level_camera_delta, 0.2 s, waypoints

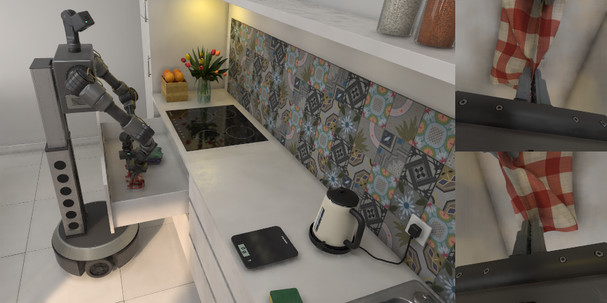R -529 1240 1774, -39 91 12, 87 33 36, 3. L -577 1236 1871, 4 98 -17, -93 -3 -38, 4. Base. Camera 1323, 3 50 87, 100 -6 0

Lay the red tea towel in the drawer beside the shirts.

R495512494497500503499 L489510500500500498499 B500500500
